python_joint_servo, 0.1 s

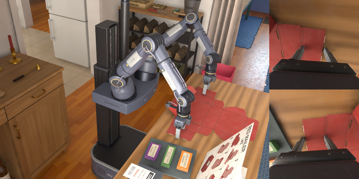R joints -16 40 -35 95 7 47 -17, 491 -273 17, 0 6 -100, -1 100 6, 70. L joints 24 42 35 98 -48 58 35, 486 201 17, 0 -6 -100, -1 100 -6, 70. Torso joints 491. Base. Camera 783 -1352 990, -39 74 -55, 87 49 3
right.servo_j([-0.285, 0.701, -0.619, 1.655, 0.128, 0.829, -0.297])
right.gripper.move(0.070)
left.servo_j([0.425, 0.730, 0.617, 1.713, -0.844, 1.012, 0.615])
left.gripper.move(0.070)
torso.move(0.491)
base.move(0.000, 0.000, 0.000)

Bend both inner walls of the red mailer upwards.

right.servo_j([-0.292, 0.716, -0.612, 1.663, 0.135, 0.809, -0.286])
left.servo_j([0.418, 0.753, 0.625, 1.717, -0.870, 1.006, 0.649])
